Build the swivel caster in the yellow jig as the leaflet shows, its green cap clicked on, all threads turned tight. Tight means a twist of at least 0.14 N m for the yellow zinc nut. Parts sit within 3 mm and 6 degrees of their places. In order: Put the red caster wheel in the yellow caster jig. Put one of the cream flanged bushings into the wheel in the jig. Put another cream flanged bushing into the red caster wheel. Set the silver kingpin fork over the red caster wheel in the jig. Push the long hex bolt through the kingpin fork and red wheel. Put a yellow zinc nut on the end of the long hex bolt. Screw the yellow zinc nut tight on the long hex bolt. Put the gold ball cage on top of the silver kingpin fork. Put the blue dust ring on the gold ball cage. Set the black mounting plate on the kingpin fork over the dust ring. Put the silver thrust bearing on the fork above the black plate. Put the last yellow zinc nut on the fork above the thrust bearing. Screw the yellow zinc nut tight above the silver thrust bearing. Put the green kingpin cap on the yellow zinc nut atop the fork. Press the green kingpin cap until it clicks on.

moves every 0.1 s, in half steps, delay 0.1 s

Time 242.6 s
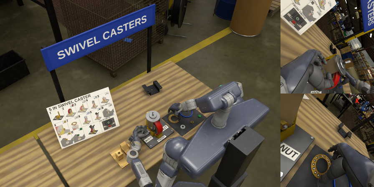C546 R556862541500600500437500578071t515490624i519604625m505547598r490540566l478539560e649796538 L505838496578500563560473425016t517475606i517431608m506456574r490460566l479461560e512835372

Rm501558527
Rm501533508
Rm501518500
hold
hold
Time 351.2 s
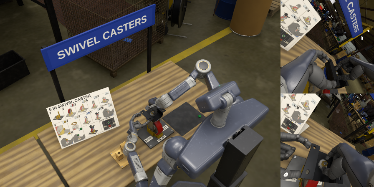C546 R516820516501600501438500579014t514527624i515567625m507545563r490542556l478542551e597750541 L500820503577500564564490423070t515496624i524411625m507411625r490460566l479461559e503834377

R501498498499406502500t501498500i500501500m500498507r500498506l501498505e585520528
R501498498499418502500i500501500m500499507r500499504l501499504
R500498500499424502500m500500505l501498504 Lt500499500
R500500500499426502500m500501504r500500502l501498503
R500500503500428500500m500500502r500500502l501499503
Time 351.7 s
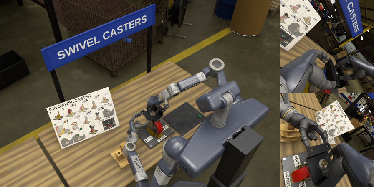C546 R515820516500600501400500499016t515525624i515569625m507543573r490540562l479538556e614759547 L500820503577500564564490423069t515496624i524411625m507411625r490460566l479461559e504834377

R500498500500426500500m500500502e502588511
R500498497500418500500r500500502e478624504
R501500498500412500500r500500503l500501502e452626491
R503504500501404498500t500504500i500496500
R503506500503396500500
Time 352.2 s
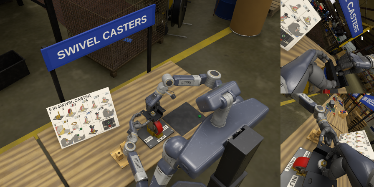C546 R515820516500600500424500435016t515525624i515568625m507543574r490540565l479539559e606785547 L500821503577500564564490424069t515496624i524411625m507411625r490460566l479461559e504834377

R500504497502416501500i500496500 Lt499500500
R502502497500458500500t500503500i500496500
R503502500503516500500t500503500i500496500
R503500502503574500500t500503500i500496500e562502516
R506498502500600500500t501500500i500498500
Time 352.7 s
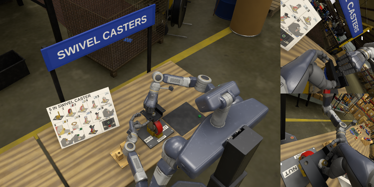C546 R515821516501600501440501420008t514530624i515563626m507543574r490540566l479539560e602786546 L500821503577500564564490423069t515496624i524411625m507411625r490460566l479461559e504834377

R506498499499598502500t501504499i500495498m500501499r500500499l500500499e566482514
R503498500500592503500t501509497i501490496m500500497r500500497l500500497
R503500500500588503500t501511497i502488496 Lt501500500
R503500500500584503500m500500497r500500497e508474503
R503498500500584500500i502489497m500500497r500500497l501501497
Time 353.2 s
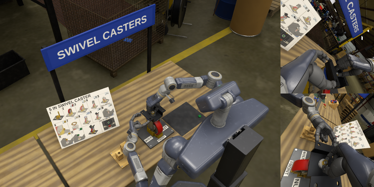C546 R515821516500600501401500486005t515532623i516561625m507543572r490540563l479539557e614779548 L500820503577500564564490423069t515496624i524411625m507411625r490460566l479461559e503834377

R501498498500586500500m500500497
R501498498500588500500m500500497r500500497
R501500498499596502500m500500497r500500497l500500498
R501500498499608502500e401484475
R501498498500616500500t502511497m500500497r499501497l500500498e388484461
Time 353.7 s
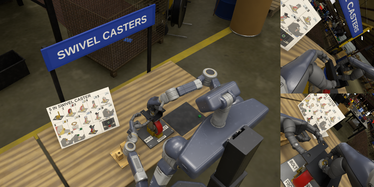C546 R516821516500600500425500566006t515532624i516561625m507544567r491540559l479540554e596774545 L500820503577500564564490423069t515496624i524411625m507411625r490460566l479461559e503834378

R501500498501616498500e387460448
R502500497501616498500m500500497l500501498e402428441
R502500497500618500500e414410431
R501498498500592500500t502506499i500495499m500500499e441430442
R501496498500544500500t501500500i500499500m500500501l500499501e474460467
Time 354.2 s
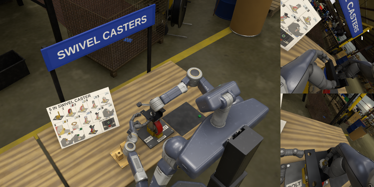C546 R516821516500600501523499597006t514532624i516561625m507544564r490541557l478541551e572757530 L500821503577500564564490423069t515496624i524411625m507411625r490460566l479461559e504834378

R502494501498486499500t500498500i500501500r500500501e509460494
R502492501498428499500t500497500i500502500
R504494501498394499500t500496500i500503500m500500501
R506498499498386499500t500496500i500504500
R503498500500384500500e604494550
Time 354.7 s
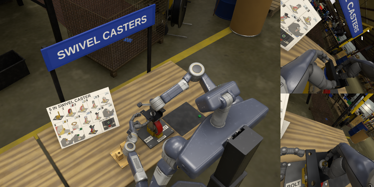C546 R516820516500600501476500597012t514527624i516564625m507544565r490541558l478540553e586750537 L500820503577500564564490423069t515496624i524411625m507411625r490460566l479461559e504834377

R501500498499384502500t501499500i500503500m500500502r500500502l501500502
R501500498497392500500m500500506r500498503l501499504e603516538
R503498500500408500500t501500500i499502500m499500506r500499506l500499503
R501496498499420502500m499500506
R500498500499424502500t501499500m500500502l500500502
